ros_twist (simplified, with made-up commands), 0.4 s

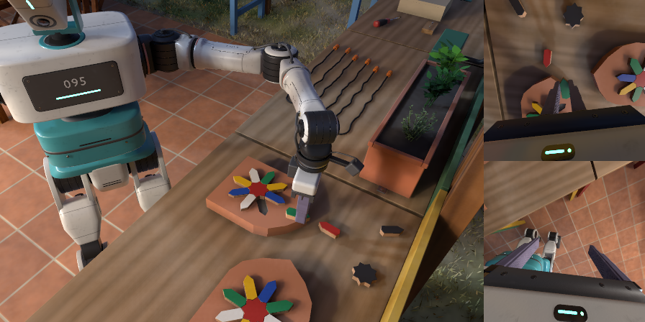R 320 -240 1155, 0 0 -100, 0 -100 0, 128. L 540 411 919, 0 1 -100, 72 -69 0, 21. Base. Camera 984 56 1620, -66 29 -70, 39 92 1

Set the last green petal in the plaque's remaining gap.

right_twist: {linear: {x: 0.000, y: 0.000, z: 0.000}, angular: {x: 0.00, y: 0.00, z: 0.00}}
right_gripper: {position: 0.128}
left_twist: {linear: {x: -0.135, y: -0.080, z: -0.006}, angular: {x: -0.01, y: 0.00, z: -1.45}}
left_gripper: {position: 0.011}
cmd_vel: {linear: {x: 0.000, y: 0.000}, angular: {z: 0.000}}
